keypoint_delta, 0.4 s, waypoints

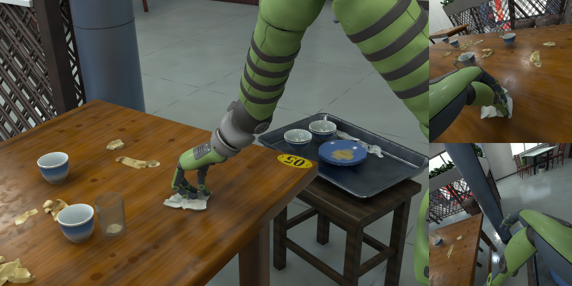R 263 379 1427, -59 66 -46, -56 8 83, 118, tips 15 -28 141, 23 110 144, 6 110 144. L -63 640 991, -3 96 28, 99 0 12, 12, tips 15 -27 146, 23 -54 144, 6 -55 144. Camera 1407, -2 47 88, 100 5 0

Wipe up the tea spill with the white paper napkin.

R500500500499500500500500500 L498502485505499503496500501t499499500i500500500m501499501
